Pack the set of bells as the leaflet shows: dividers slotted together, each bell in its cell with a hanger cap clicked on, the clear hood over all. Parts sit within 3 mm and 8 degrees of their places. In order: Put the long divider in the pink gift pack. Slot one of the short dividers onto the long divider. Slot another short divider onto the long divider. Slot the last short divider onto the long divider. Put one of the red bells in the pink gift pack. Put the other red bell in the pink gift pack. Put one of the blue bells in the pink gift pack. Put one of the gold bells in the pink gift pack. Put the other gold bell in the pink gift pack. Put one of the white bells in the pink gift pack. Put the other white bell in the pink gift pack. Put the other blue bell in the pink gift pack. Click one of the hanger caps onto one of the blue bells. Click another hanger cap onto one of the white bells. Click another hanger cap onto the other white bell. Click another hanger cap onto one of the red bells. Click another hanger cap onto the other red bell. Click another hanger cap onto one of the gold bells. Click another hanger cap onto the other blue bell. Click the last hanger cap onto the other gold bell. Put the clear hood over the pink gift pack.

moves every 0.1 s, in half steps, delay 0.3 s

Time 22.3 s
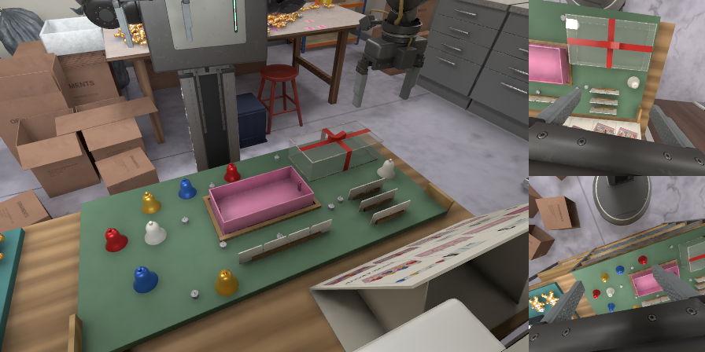C540 R444548417500600500595500530110e381458430 L563575404500600500595500530110e578492463

hold
B505500503
B518500512
B534501521
L506506491 B543501527
B543501526
B531501519
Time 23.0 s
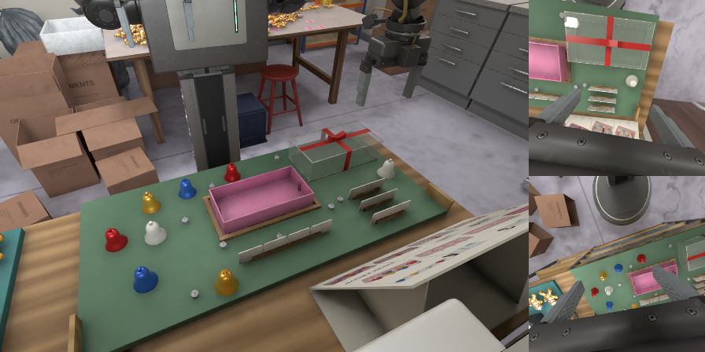C540 R448548412501600499594500533110e386458422 L568574403500600499594500533110e582492461

B516500510
L491490514
hold
hold
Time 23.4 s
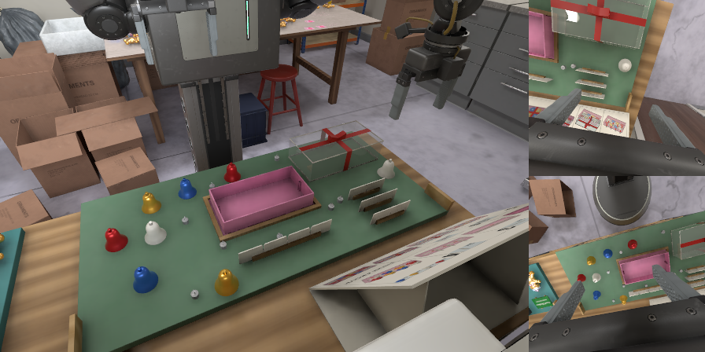C540 R461549396500600501592500538110e396458406 L581577394499600501592500539110e589492456

hold
hold
hold
hold
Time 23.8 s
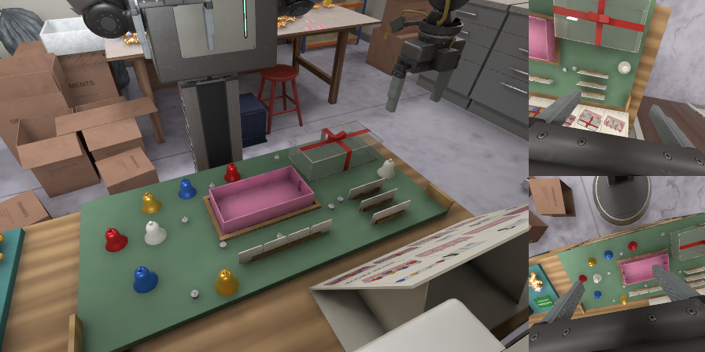C540 R458548399501600499592500538110e395458406 L578574397500600500592500538110e589492456

hold
hold
hold
R525524479500516500460e526520465 L497522485500524500460
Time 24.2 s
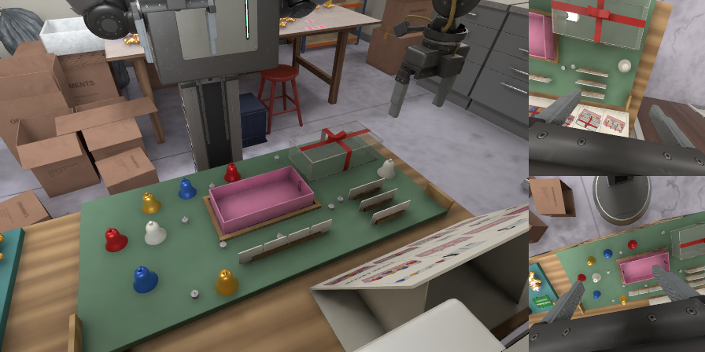C540 R459548399500600500592500538110e396458406 L579575396500600500592500538110e589492456

R544548464500532500460e555536440 L488538479500550500460
R559568451500542500460 L483550474500564500460
R566574446500546500460 L484552470500566500460
R569574445500548500460 L486550470500566500460e493536464
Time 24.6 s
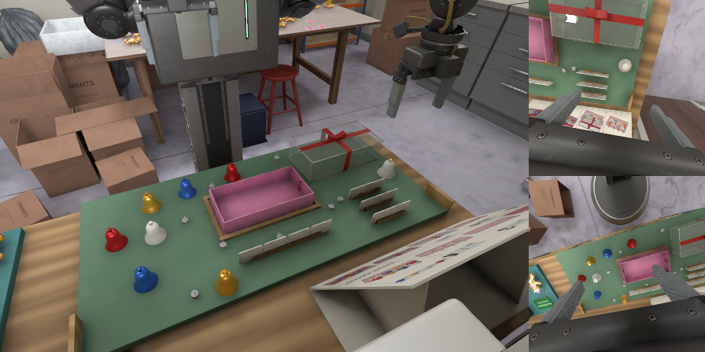C540 R463552396500600500596500529099e400461400 L578578394500600500597500524099e588493454

R569574445500550500460 L485550474500566500460e493538464
R569574445498550500460 L483548474500566500460e497544467
R569576445498550500465 L483548474500566500500
R569576445498552500500 L483550472500566500500
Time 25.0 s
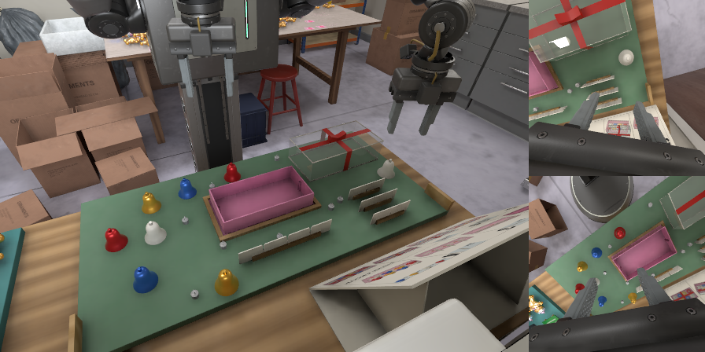C540 R476566385500600501600500498051e417471390 L575588389500600500598500480042e586499447

R569576443498550500500 L485550472500564500500e488538467
R569574445498550500500 L483550474500564500500
R569576445498550500500 L485550474500566502500e488542469
R569576445498550498500 L486550477500564500500e489542473
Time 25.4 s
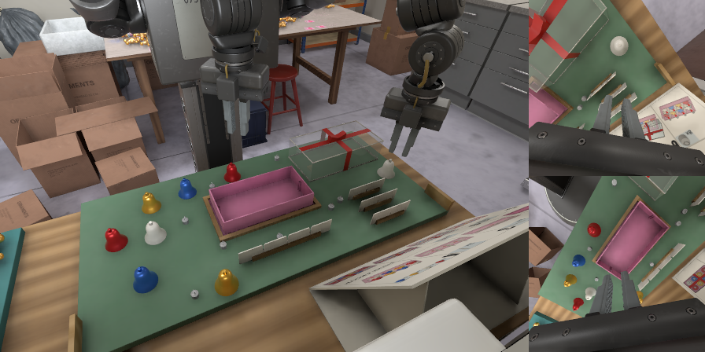C540 R489581374499600501593501464016e432484383 L572598383500600501580500439017e584506440

R569574443498550498500 L490546481498558500500e490534478
R571574443498550498500 L492530490498538500500
R569572445498548500500e575606503
R566570448498546500500e574618509 L500500500
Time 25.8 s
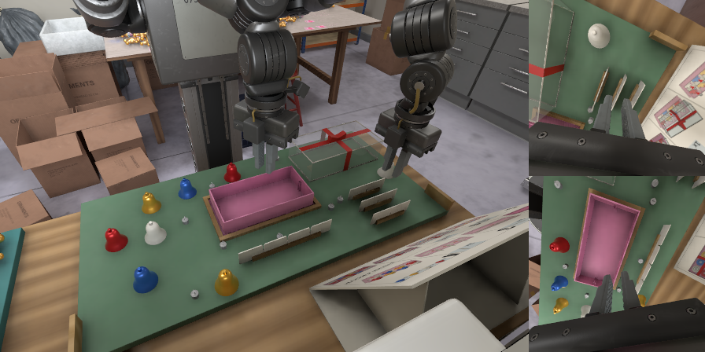C540 R503596363499600501576501435016e447500380 L569608379500600501547501412017e582514434

R559568453498544500500 L500500500500500500500
R545558462498536500500
R532548474498528500500
R519526486498516500500
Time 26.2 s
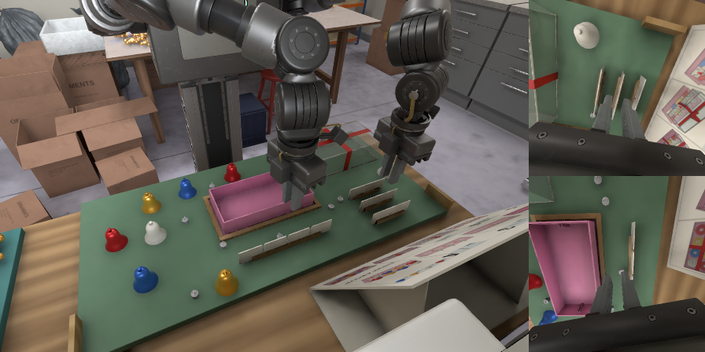C540 R515610353500600501553501415016e462521382 L569609378500600500541500409017e581515434

R508510493
hold
hold
hold
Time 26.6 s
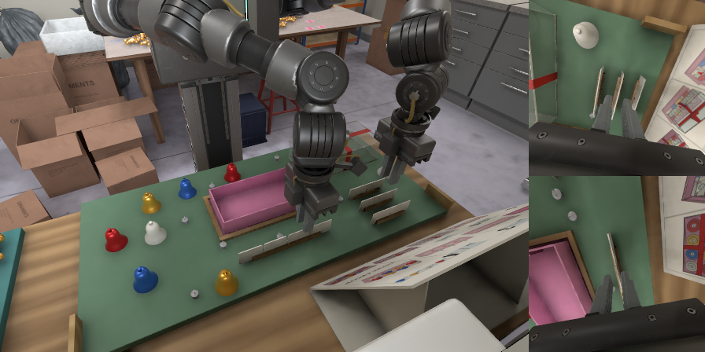C540 R519616350499600501541501409016e470531387 L569610378500600500541500409017e581515434

R500510500498500498500
R500520500
R498528500
R500528500
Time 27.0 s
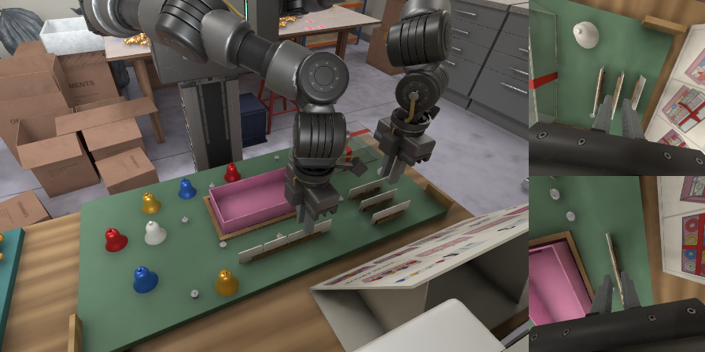C540 R519617350500600500541500409016e469531387 L569610378500600500541500409017e581515434

R500522500
R502516500
R500506500
hold
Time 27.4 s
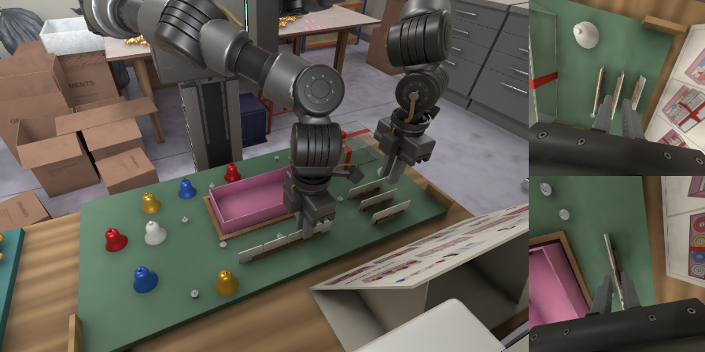C540 R519622350500600500541500409016e469535386 L569610378500600500541500409017e581515434

R498500500
R500500500500502500485
R500500500
R500500500500500500500
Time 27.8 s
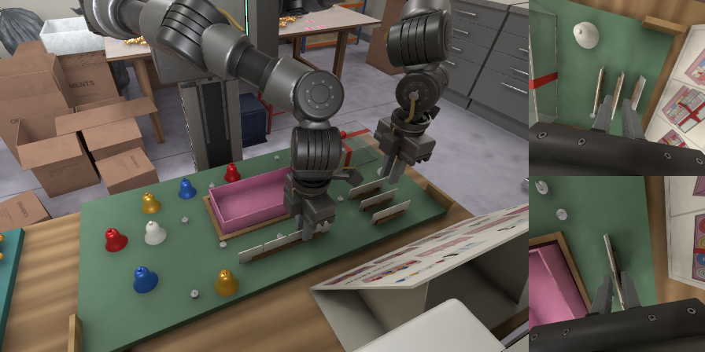C540 R519623350500600500541500409016e469535386 L569610378500600500541500409017e581515434

hold
R498494500 L498500498
R498466502 L496504479
R496438509 L492508458
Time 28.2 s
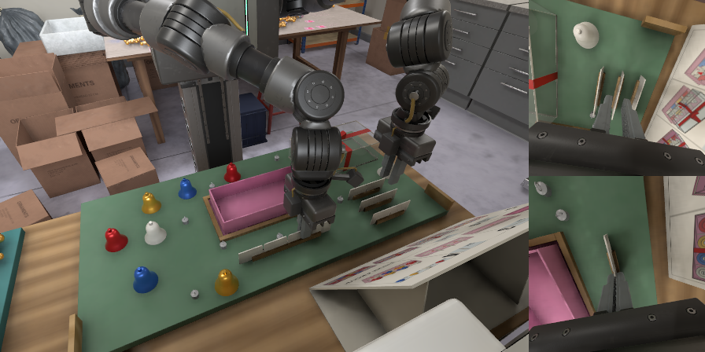C540 R519623350500600500541500409001e469536386 L569610378500600500541500409017e581515434

R482436537 L489516445
R467454569 L489522447e459540461
R457470591 L491526457e466544466
R455478597 L494524468
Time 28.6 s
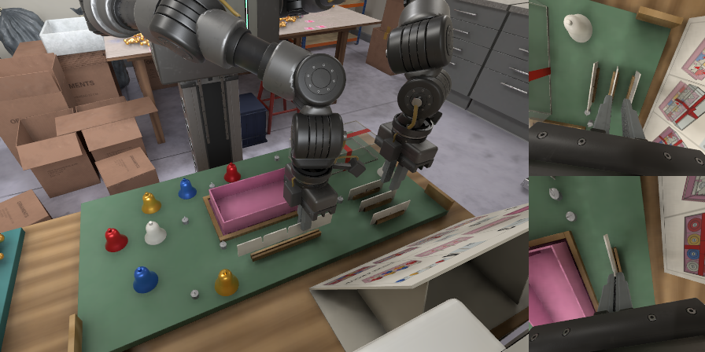C540 R518615352500600500541500409001e465527384 L568611372500600500541501409017e576518429

R458484595 L499514484
R461490588 L501506494
R469502569
R478512548
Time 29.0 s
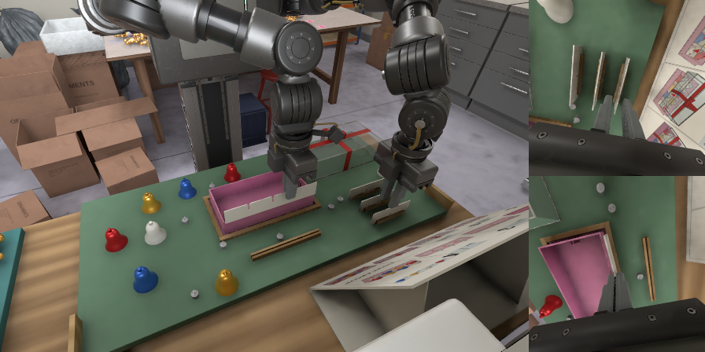C540 R510610370501600499541499409001e452518376 L566616365500600501541501409017e570524423

R488512526
R494506509
hold
hold
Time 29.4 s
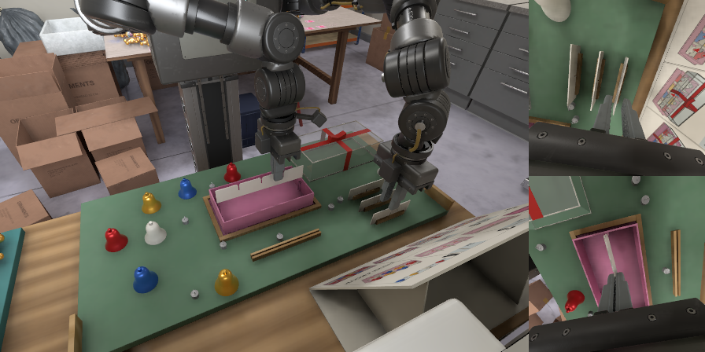C540 R505611380501600500541499409001e449518374 L567616365500600500541500409017e570524423

hold
R502502500
R504508503
R504518503
R502526500
R500530500
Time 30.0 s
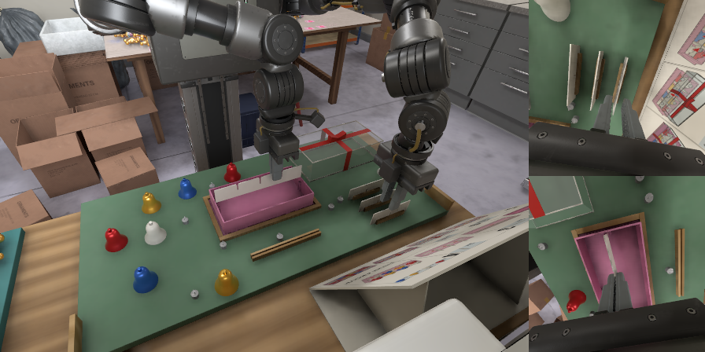C540 R505611381500600500541500409001e449518374 L567616365500600500541500409017e570524423

R500526500
R500516502
hold
hold
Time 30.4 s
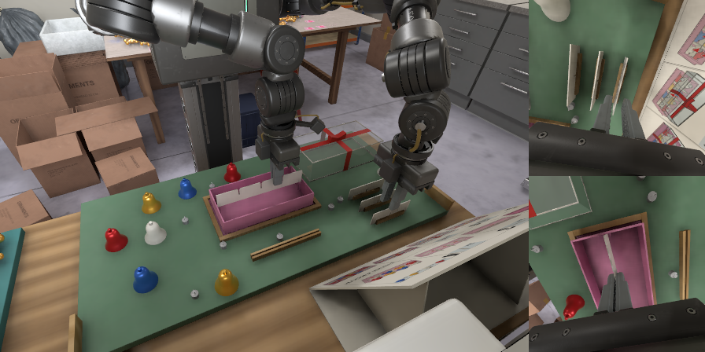C540 R506616381500600500541500409001e450522374 L567616365500600500541500409017e570524423

hold
R498510500 L500512500
R498520500 L500524500
R500524500 L498532500
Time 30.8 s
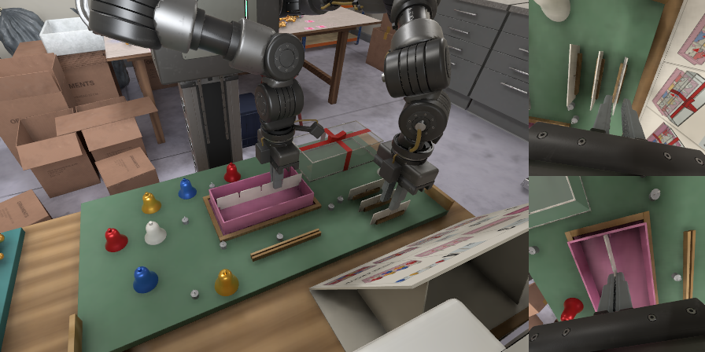C540 R506617381500600500541500409001e450522374 L567616365500600500541500409017e570524423

R500518500 L498530498
R500512500 L500524500
R500508500500500500513 L500516500500500500483
R500504500 L500508502
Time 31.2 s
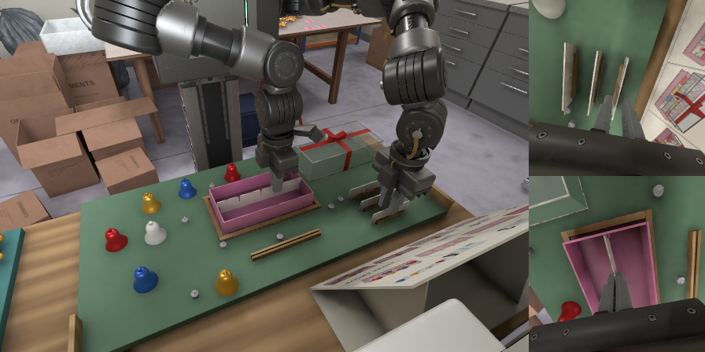C540 R506621381500600500541500409001e451525373 L567621364500600500541500409017e570528422

hold
R500500500
R500494500500500500510 L500494500
R500466500500502500500 L498462500500504500500
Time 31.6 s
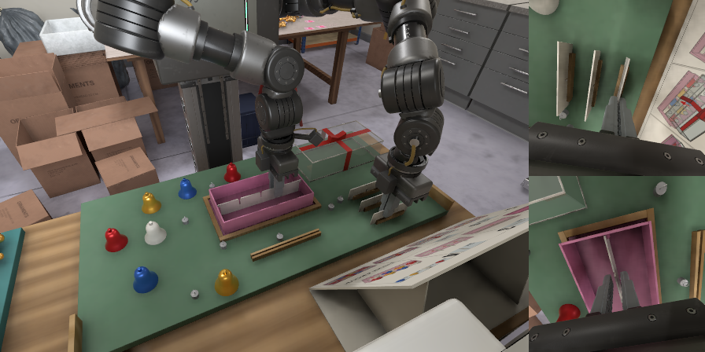C540 R506622381500600500541500409014e451526373 L567623365500600500541500409001e570530422

R491438496500506500500 L487430501500512500500
R458440485500522500500 L453432511500534500500
R420462473500540500500 L414456521500556500500
R396484460500550500500 L388480526500568500500e480456500
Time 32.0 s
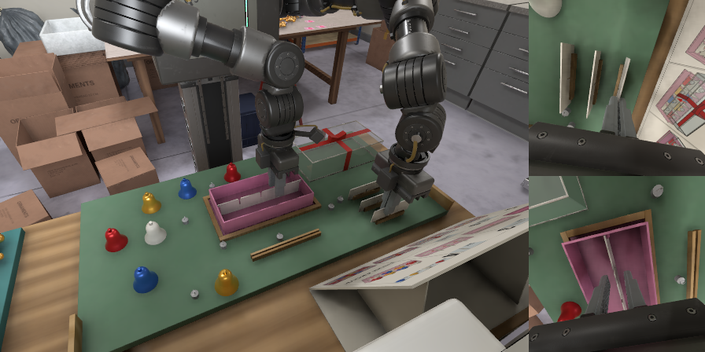C540 R505617380500600500539500408024e450522373 L566617364500600500538500408001e570525423

R392492457500552500500 L383488523500570500500
R392494457500552502500 L383494525500572500500
R394494462502552502500e397494474 L384494527500572502500
R396494460502552500500e401478485 L386492527500570500500
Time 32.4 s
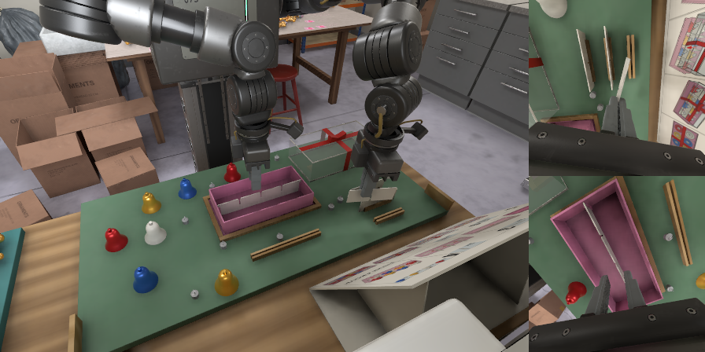C540 R488611374501600500511500401024e432519366 L547611369500600500498500400001e566516423

R394494460500552500500e400478491 L384492527502570500500
R394494460500552500500e397486495 L382494527502570500500
R394496460500552502500 L384494527500570502500
R396494460500550502500 L390494526500566502500
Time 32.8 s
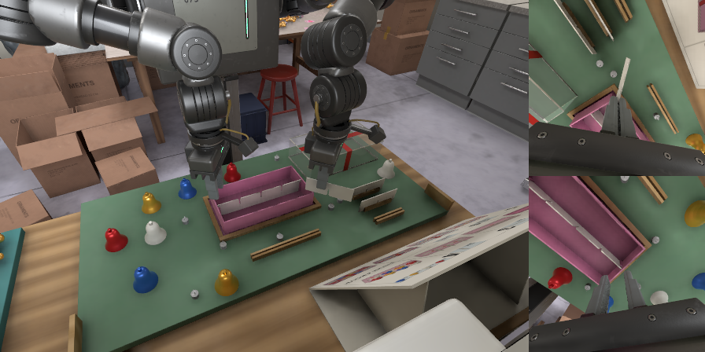C540 R468610366500600500475500403024e412516362 L525609374500600500451500413001e556512420

R394494460500550502500 L399496524500562500500
R394494460500552500500 L417504517500552500500
R394494460500552500500 L440514514500540500500
R401496463500548500500 L470514508500522502500
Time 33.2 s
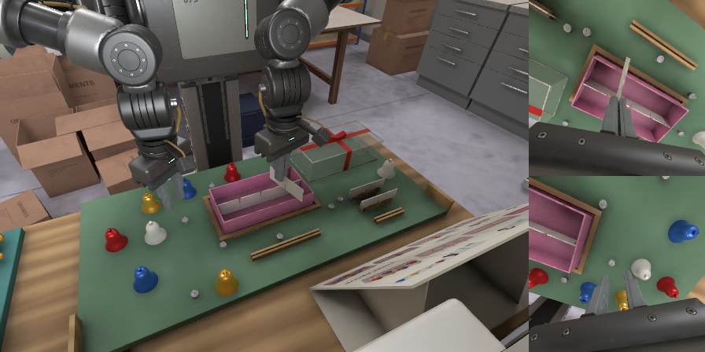C540 R447609358500600500444500417024e391517363 L503608379500600500418500443001e543508417

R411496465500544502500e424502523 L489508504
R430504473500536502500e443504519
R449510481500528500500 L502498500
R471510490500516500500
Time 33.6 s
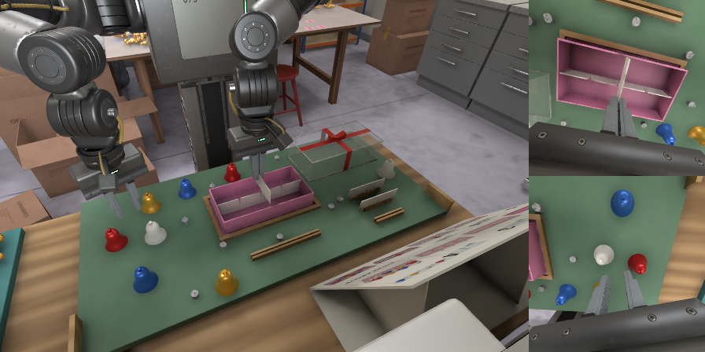C540 R427609351500600500420500441024e372518366 L495611381500600500409500459001e537509415

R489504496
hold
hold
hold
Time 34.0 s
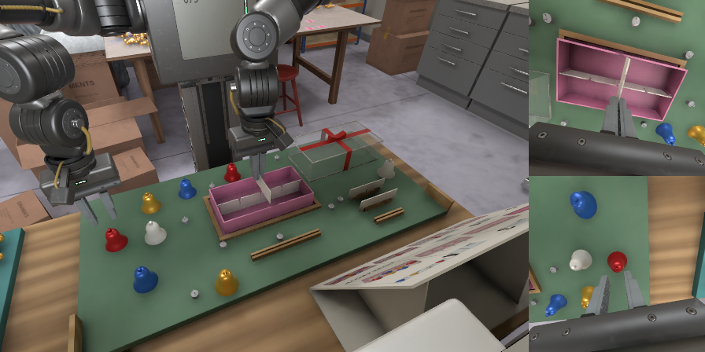C540 R420610348500600500413500451024e367520368 L495610380500600500409500459001e537509415

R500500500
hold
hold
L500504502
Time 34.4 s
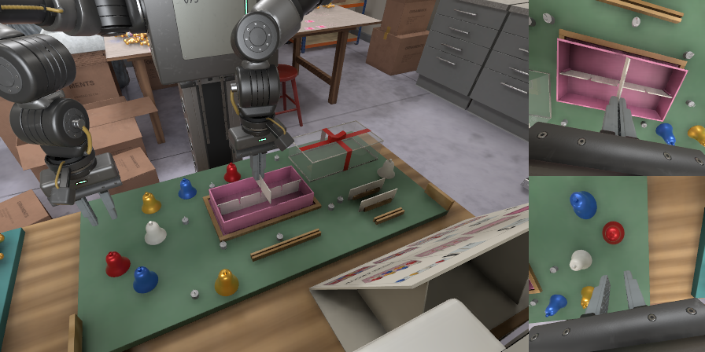C540 R420610348500600500413500451024e367519368 L495610381500600500409499459001e537509415

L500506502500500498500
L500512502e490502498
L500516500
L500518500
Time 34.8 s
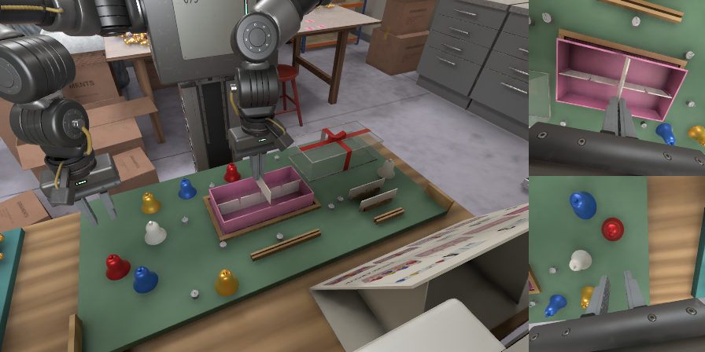C540 R420610348500600500413500451024e367519368 L495611381500600500409500459001e537510415

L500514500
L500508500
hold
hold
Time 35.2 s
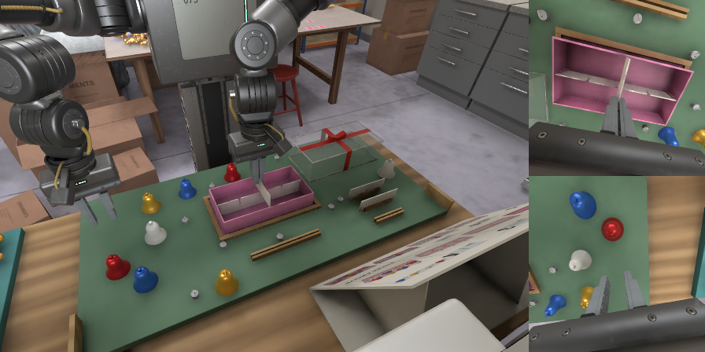C540 R420610348500600500413500451024e367519368 L495614381500600500409500459001e536511414

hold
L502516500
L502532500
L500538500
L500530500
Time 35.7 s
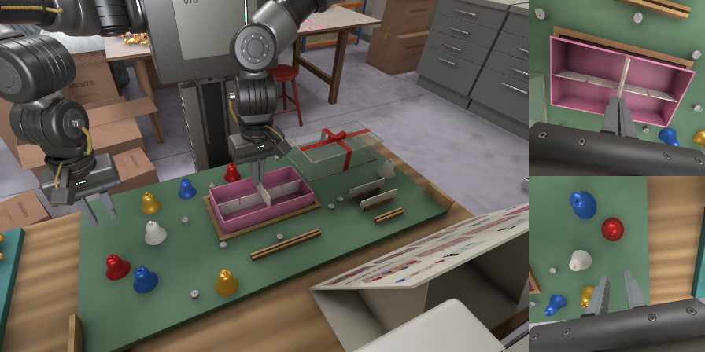C540 R420610348500600500413500451024e367519368 L495615381500600500409500459001e536512414

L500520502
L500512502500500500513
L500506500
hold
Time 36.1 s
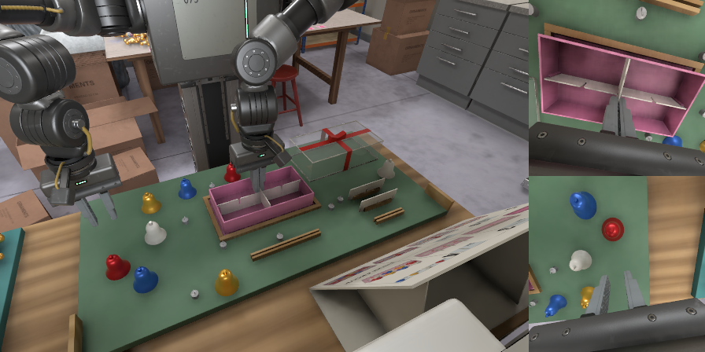C540 R420610348500600500413500451024e367519368 L495621381500600500409500459001e535517413

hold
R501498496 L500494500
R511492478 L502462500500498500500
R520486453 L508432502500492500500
